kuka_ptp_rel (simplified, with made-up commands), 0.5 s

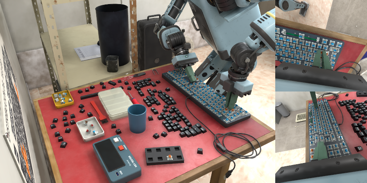R joints 62 -15 -86 88 49 -56 157, 191 313 784, -25 71 -66, 92 38 6, 0. L joints 85 130 -110 133 71 -41 29, 108 530 788, 4 1 -100, -38 93 -1, 6. Torso joints 400. Base. Camera 514 1258 1346, -6 -84 -54, -100 9 -2

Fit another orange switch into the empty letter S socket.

L: PTP_REL {A1 -0.21, A2 0.36, A3 0.28, A4 0.30, A5 0.00, A6 0.11, A7 0.00}
L: GRIP(20.8)
